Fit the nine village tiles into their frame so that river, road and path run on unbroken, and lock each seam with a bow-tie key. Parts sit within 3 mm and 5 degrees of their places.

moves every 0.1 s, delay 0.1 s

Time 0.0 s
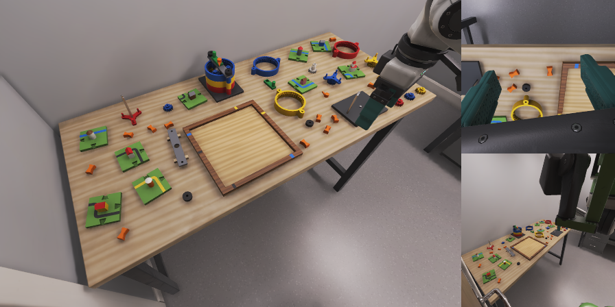C555 R579589340500600500424500435094e633563281 E459554

hold
R500497500
R500491500e500491500
R500484500e500483499
R500477500e500477500
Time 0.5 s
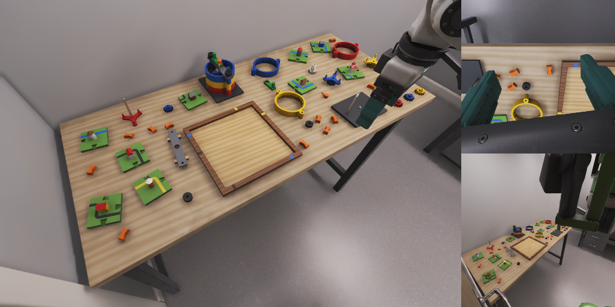C555 R579589340500600500424500435094e633564282 E459554

R500473500e501475501
R500473500e501475502
R500478499e500479500
R500479500e500480499
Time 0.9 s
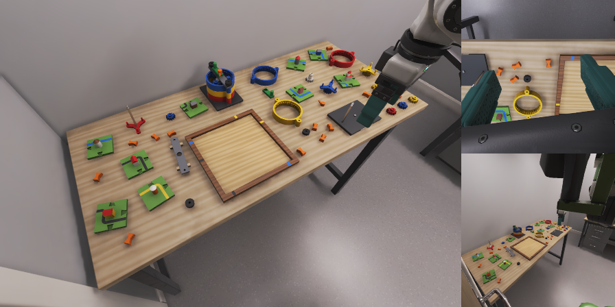C555 R579587340500600500424500435094e633563282 E459554

R500479500e500479499
R500481500e500480499
R500486500e499485498
Re500492498
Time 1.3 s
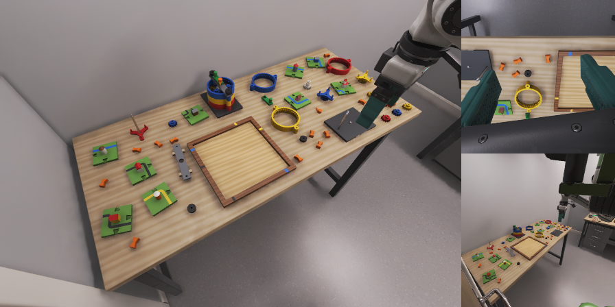C555 R579588340500600500424500435094e633564282 E459554

hold
hold
hold
hold
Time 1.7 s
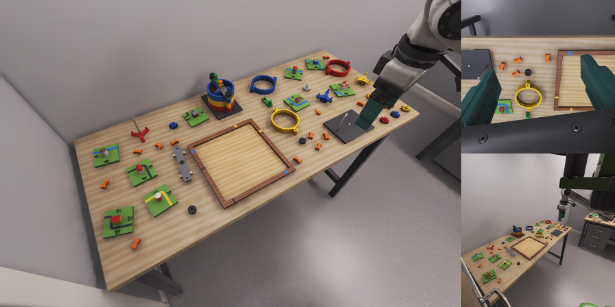C555 R579589340500600500424500435094e633563281 E459554

hold
B503501500
B509502501
B516503501
B521504501
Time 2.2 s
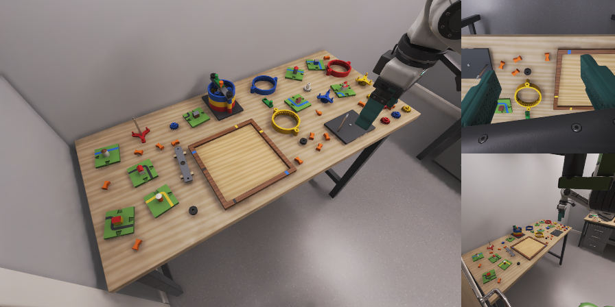C555 R579589340500600500424500435094e632563282 E459554

B526505501
B531506502
B535507502
B537507502
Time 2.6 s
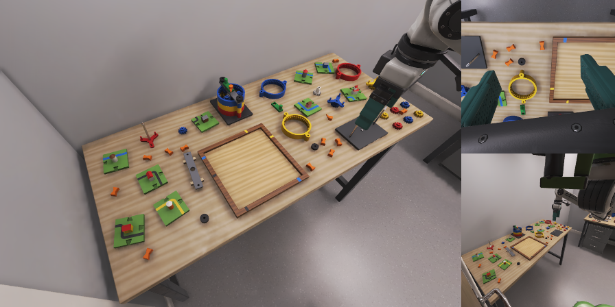C555 R579589340500600500424500435094e633563282 E459554

B539507502
B541508502
B541508502
B539508502
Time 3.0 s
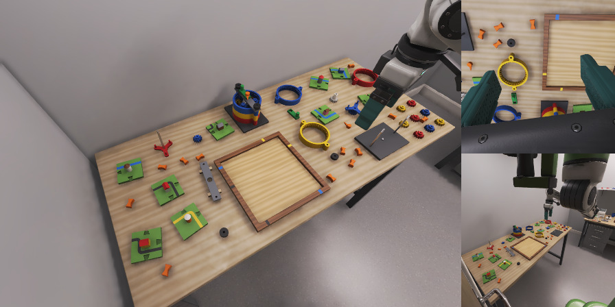C555 R579589340500600500424500435094e633563281 E459554

B537507502
B534506502
B530506502
B526505502
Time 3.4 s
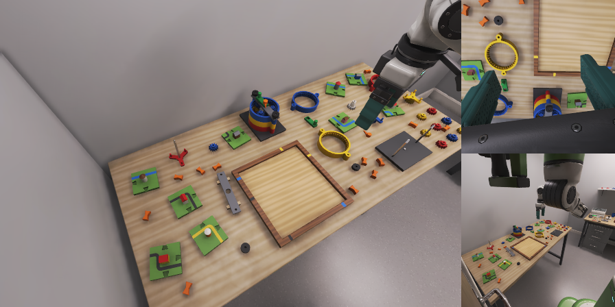C555 R579589340500600500424500435094e633563281 E459554

B521504501
B514503501
B508502501
hold
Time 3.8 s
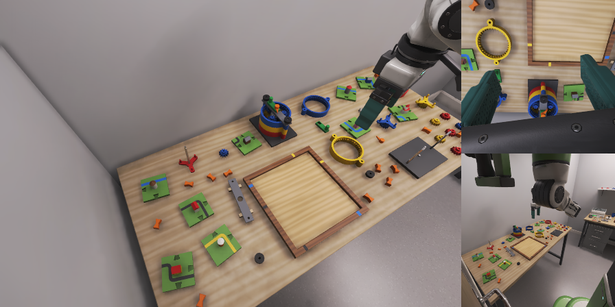C555 R579589340500600500424500435094e633563281 E459554

hold
hold
R494505496500497500460
R486512492500493500460
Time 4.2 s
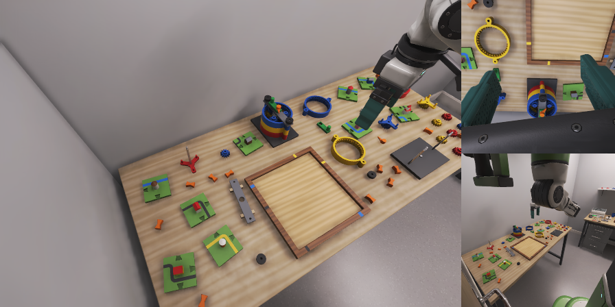C555 R579589340500600500424500435094e633563282 E459554

R477520486500488500460
R469527482500484500500
R464531479500481500500
R462532477500480500460
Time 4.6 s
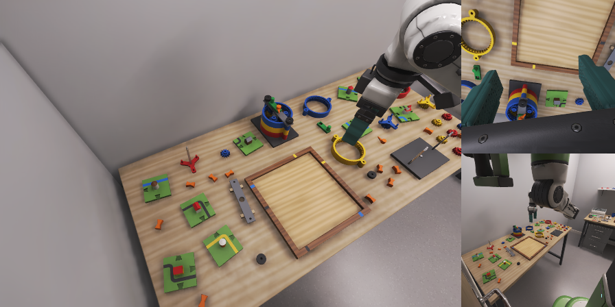C555 R570598335500600500436500423085e630568281 E459554

R461532477500480500460
R461531477500480500500
R461531477500480501500
R460530476500480501500
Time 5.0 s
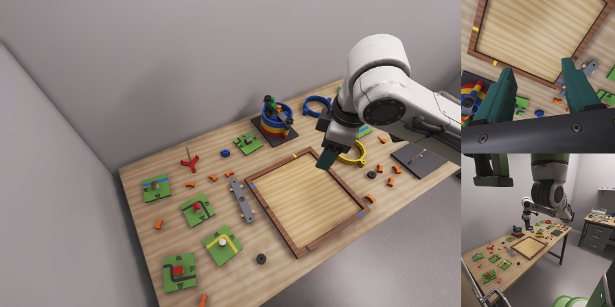C555 R553612325501600500462500407049e624576283 E459554

R460530476500479500500
R460529476500479500500
R461528477500479500500
R460528476500479500500
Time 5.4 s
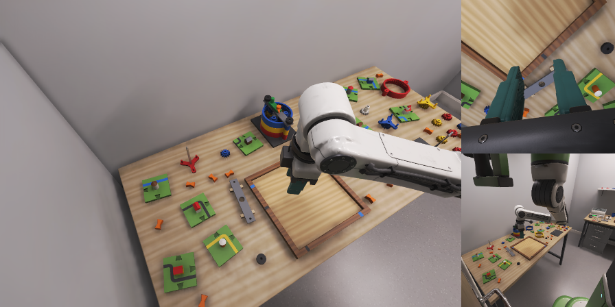C555 R536625315500600500493500400036e616582289 E459554

R459527476500479501500
R459525476500479501500
R459524475500479501500
R459523475500479500500
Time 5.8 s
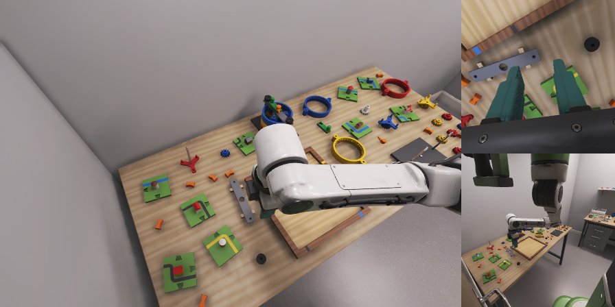C555 R518637304500600500524500403036e603588296 E459554

R460521476500479500500
R464519478500481501500e463507513
R473515484500486501500
R483510490500491501500
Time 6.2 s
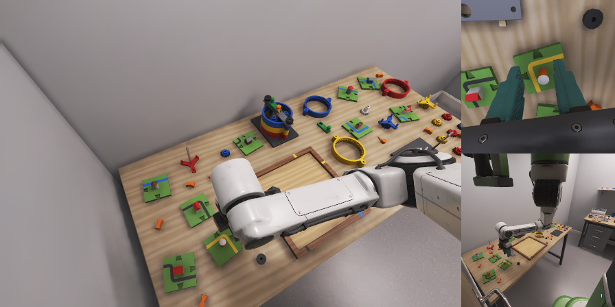C555 R501646294500600500553500415036e586592302 E459554

R492505495
R498501499500499500500
hold
hold
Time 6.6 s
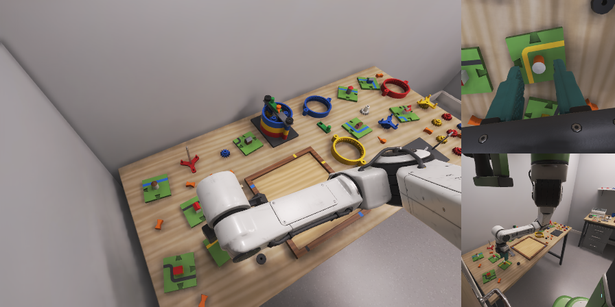C555 R497649291500600500560500420036e581593304 E459554

R500500500
hold
R498504498
R496511496
R495520496
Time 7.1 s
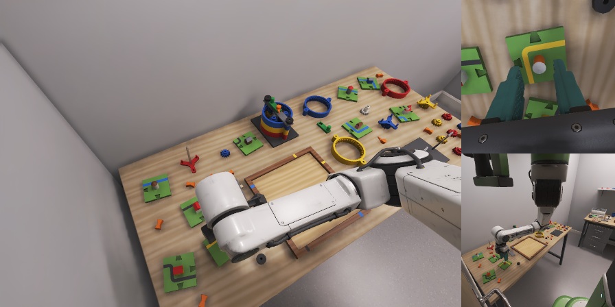C555 R496651291500600500560500420036e581594303 E459554

R497527498
R499526500
R501517501
R501509500501500500476
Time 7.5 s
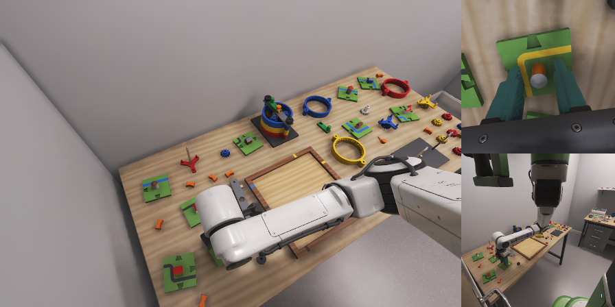C555 R495661290500600500560500420036e579597301 E459554

hold
hold
hold
hold
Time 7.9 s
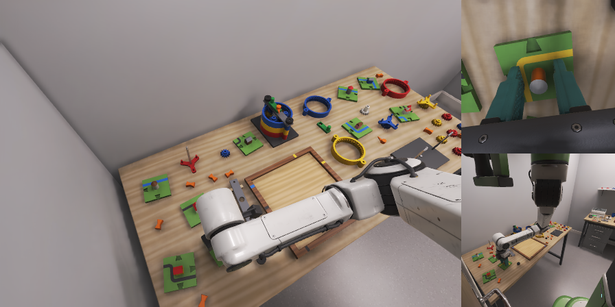C555 R495662290500600501560500420035e579597300 E459554

hold
hold
hold
R500495500
R500485500500500501495e501495505
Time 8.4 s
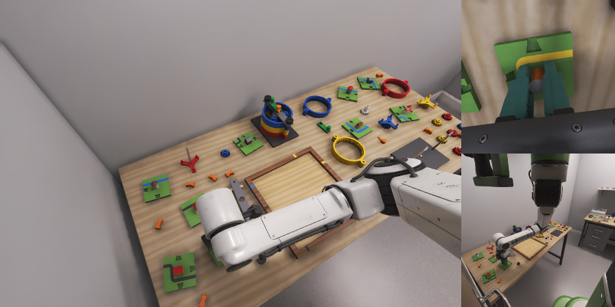C555 R495662290500600500560500420017e579597300 E459554

R501474501500502501500
R504467504500506500500
R510468509500513499500
R518475515500523500500
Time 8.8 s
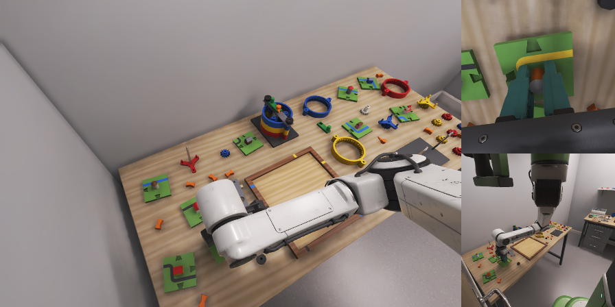C555 R496653291499600501556501417016e581595302 E459554

R523483521500531500500e523503484
R526490523500534500500e523504481
R526495524500535500500e522504480
R527498524500535500500e523497488
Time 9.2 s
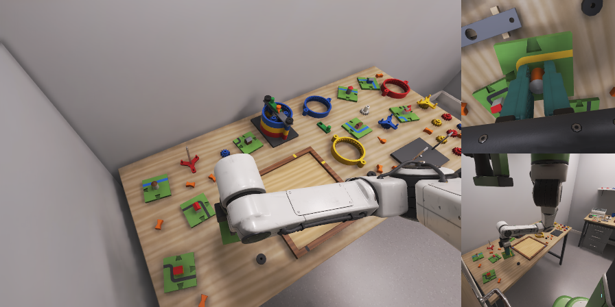C555 R505645299500600501518501402016e590596296 E459554

R527500524500535500500e521496489
R527500524499535500500e518501484
R526499524500536500500e518496489
R526500524500536500500e515497489
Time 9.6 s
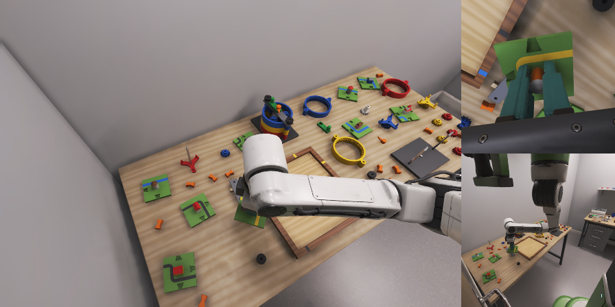C555 R516644309499600500465500406016e599596289 E459554

R527500524500535500500e512501485
R527499524500535500500e513497490
R527499524500535500500e511497491
R527500524500535500500e507502488
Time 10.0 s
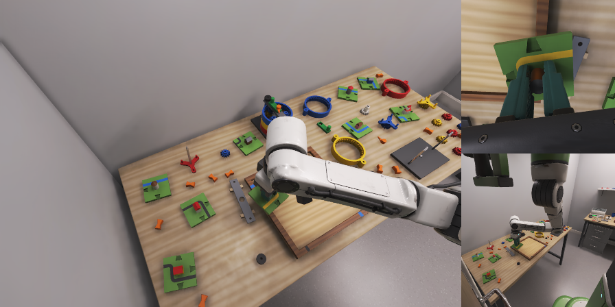C555 R528644320500600500422500437016e606595284 E459554

R526500523500535500500e508498493
R526499524500535500500e507498495
R527499525500536500500e503502493
R527500524500536500500e505498496
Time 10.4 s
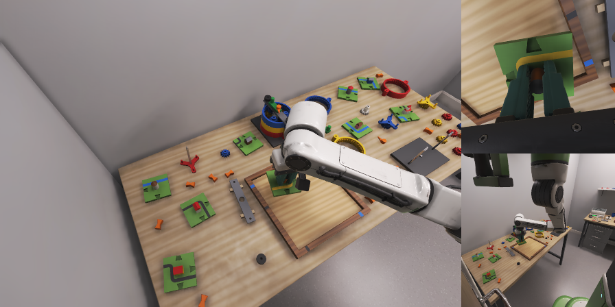C555 R539644330500600500401500486016e609594281 E459554

R526500524501535500500e504497498
R527499524501535500500e499503496
R527501523500535500500e495506496
R526502524500535500500e501498502
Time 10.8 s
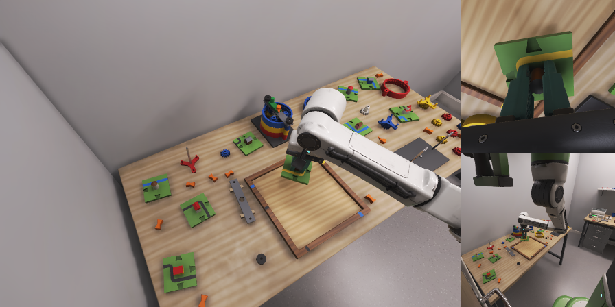C555 R551644341500600501408499539016e610595279 E459554

R525505524500534500500e502496504
R524508522500532500500e496502502
R519512516500525500500e493507499
R512514510501516500500e494506498
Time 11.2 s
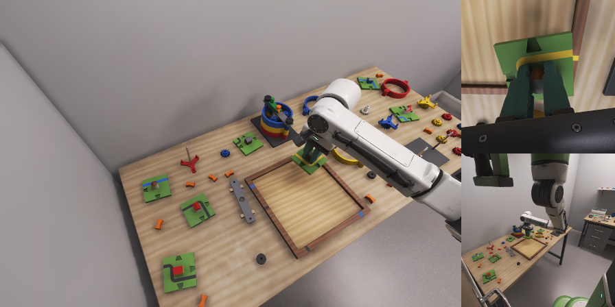C555 R562647351500600500439500579016e609595279 E459554

R505511505501508500500
R502505502
hold
hold
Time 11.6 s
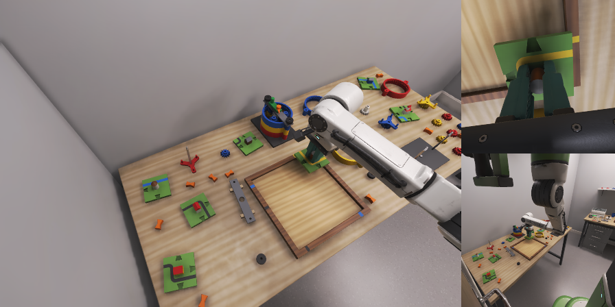C555 R565651354500600501452499588016e607597279 E459554

hold
R500507500500498500500
R500515501500497500500
R499516501
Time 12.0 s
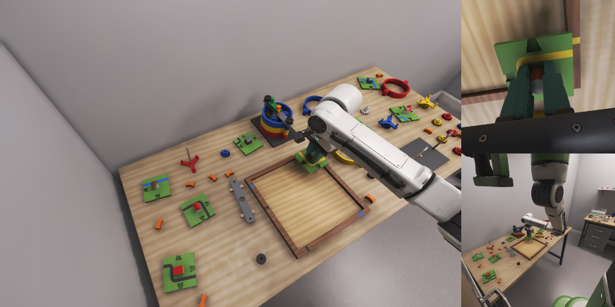C555 R565653354500600501450499587016e607597279 E459554

R499513500
R500511499
R500509500
R500505500
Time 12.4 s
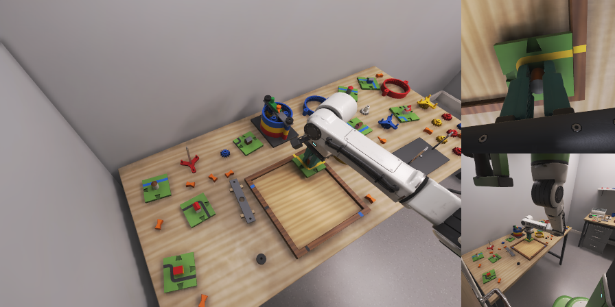C555 R565659354500600501449499586016e605598278 E459554

hold
hold
hold
R500499500499500500513
hold
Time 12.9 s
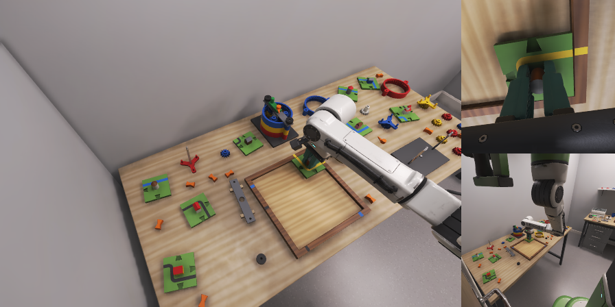C555 R565660354500600501449499586016e605599278 E459554

hold
hold
hold
hold
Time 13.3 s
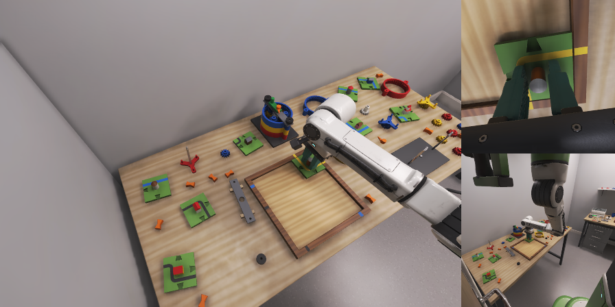C555 R565660354500600500449500586029e605598279 E459554

R500495500
R500486500
R495478496501498500500
R487473489501495500500
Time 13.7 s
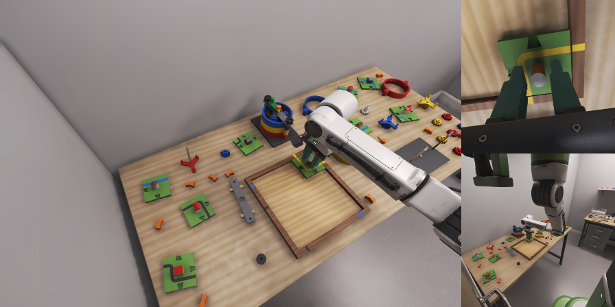C555 R565656354500600500449500586029e606598279 E459554

R477476480500492500512
R468483472499488500500e501500498
R460491467499486500500e506494504
R458496465500485500500e504494506
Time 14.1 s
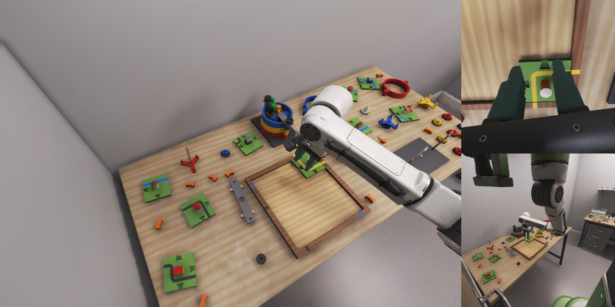C555 R554647345500600500437499578038e607598277 E459554

R458499463500484500500e496501504
R457500463500484500500e491504505
R457500464500485500500e494496515
R457500464499485500500e491495519
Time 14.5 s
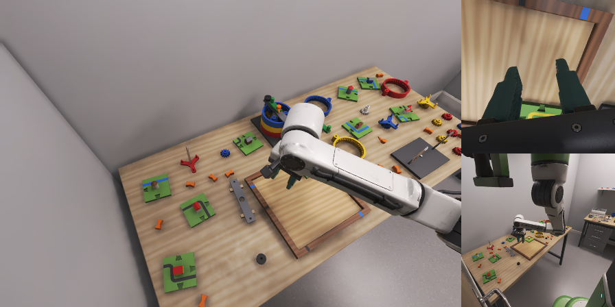C555 R535647329500600501421499561041e606597280 E459554

R458500464499485500500e483501516
R457500464500484500500e477507512
R457500464500484500500e476502520
R458500464500485500500e474498526
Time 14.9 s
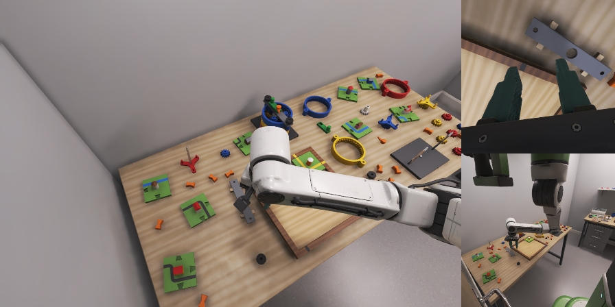C555 R517647313500600501409500541041e599597287 E459554

R458500464499485500500e469502522
R458500463499484501500e464500522
R458500464500484501500e460497524
R458500464500485500500e456501518
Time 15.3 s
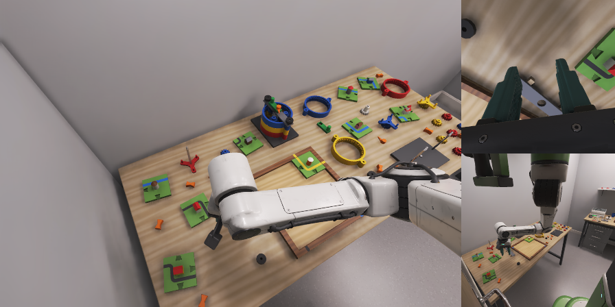C555 R499647297500600500402500518041e586597297 E459554

R457500464500485500500e451500516
R457500464500485501500e449496516
R459501466500485501500e450498509
R462503468500486500500e453502500
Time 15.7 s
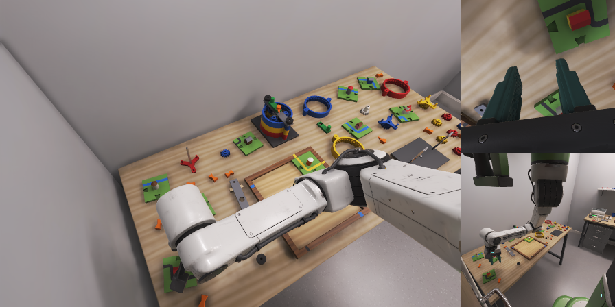C555 R480647281500600501400500496041e564596305 E459554

R469505473500489500500e462503496
R479508482499493501500
R489507491499496501500
R496503497
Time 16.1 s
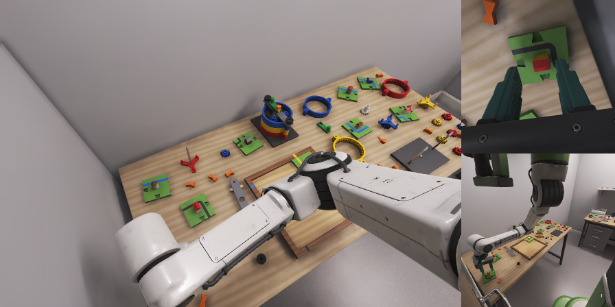C555 R469650271500600500402500481041e548597304 E459554

hold
hold
R500507505500499500500
R500515508
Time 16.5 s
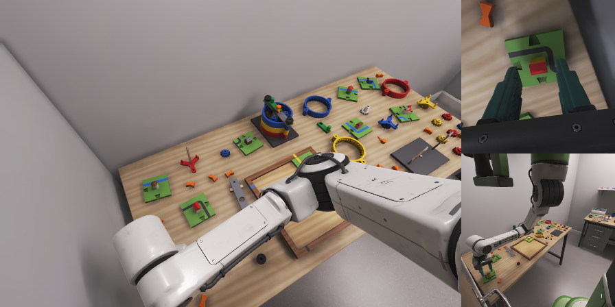C555 R468651271500600500402500480041e547598303 E459554

R500522507
R500525502e502503497
R500521500
R500513500501500501474
